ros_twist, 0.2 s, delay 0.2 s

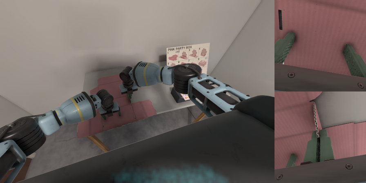R 559 -101 849, -1 0 -100, 3 -100 0, 3. L 476 46 795, 1 0 -100, -3 -100 0, 90. Base. Head -17 49. Camera 117 -23 1416, 63 -19 -75, -30 -96 0

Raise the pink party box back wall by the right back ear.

right_twist: {linear: {x: -0.071, y: -0.004, z: -0.019}, angular: {x: 0.00, y: 0.03, z: 0.03}}
right_gripper: {position: 0.004}
left_twist: {linear: {x: 0.000, y: 0.000, z: 0.000}, angular: {x: 0.00, y: 0.00, z: 0.00}}
left_gripper: {position: 0.090}
cmd_vel: {linear: {x: 0.000, y: 0.000}, angular: {z: 0.00}}
head: {pan: 0.00, tilt: 0.00}
